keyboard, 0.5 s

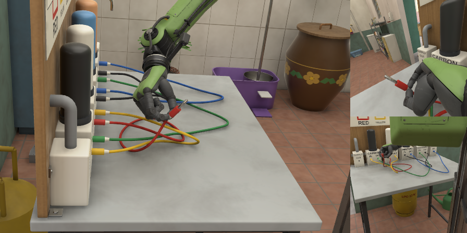R 27 438 935, 52 69 -50, -66 -4 -75, 0, tips 16 37 106, 19 53 108, 6 45 63, -10 43 55. Base. Camera 1317, 4 41 91, 100 -9 0

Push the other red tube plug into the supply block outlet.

> a24 f10 s85 k2 e26 j5 thumb 0 1 0
